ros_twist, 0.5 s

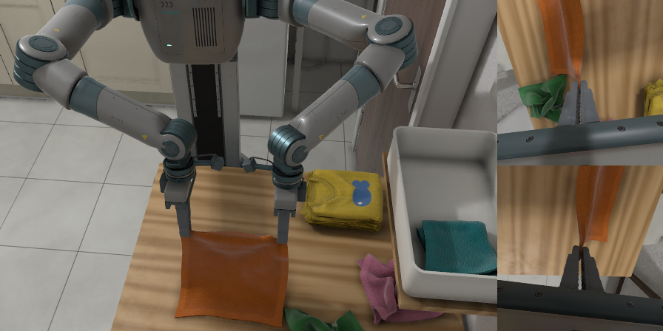R 678 23 182, 20 -1 -98, 98 -7 20, 6. L 693 255 180, 20 -2 -98, -98 7 -20, 3. Base. Camera 1388 198 1184, -68 -2 -74, -2 100 -1

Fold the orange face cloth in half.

right_twist: {linear: {x: -0.079, y: -0.040, z: -0.003}, angular: {x: -0.02, y: -0.17, z: 0.00}}
right_gripper: {position: 0.007}
left_twist: {linear: {x: -0.081, y: -0.039, z: -0.001}, angular: {x: -0.01, y: -0.18, z: 0.00}}
left_gripper: {position: 0.001}
cmd_vel: {linear: {x: 0.000, y: 0.000}, angular: {z: 0.000}}
